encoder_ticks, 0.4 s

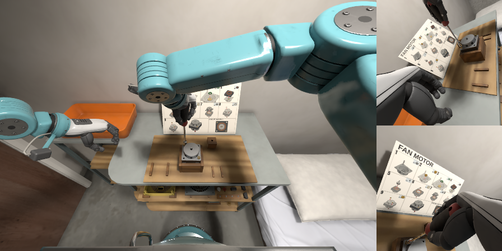R joints 115 1 -101 97 78 -101 129, 460 14 270, 2 2 -100, 81 -58 1, 18, tips 15 29 123, 23 62 125, 6 61 123. L joints 119 86 -118 130 85 -47 5, 398 287 203, -1 -1 -100, -76 65 0, 31, tips 15 -24 124, 24 -70 125, 6 -70 125. Torso joints 322. Base. Head 0 47. Camera 143 0 577, 68 0 -73, 0 -100 0
3360,2056,904,3154,2935,900,3519,18,15,29,123,23,62,125,6,61,123,3398,3022,706,3528,3012,1508,2109,31,15,-24,124,24,-70,125,6,-70,125,322,0,0,2048,2048,2584

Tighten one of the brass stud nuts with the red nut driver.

3329,2262,927,3322,2803,1220,2994,3,17,42,120,22,54,123,6,56,122,3396,3022,704,3528,3010,1510,2109,31,15,-24,124,24,-70,125,6,-70,125,322,0,0,2048,2049,2585
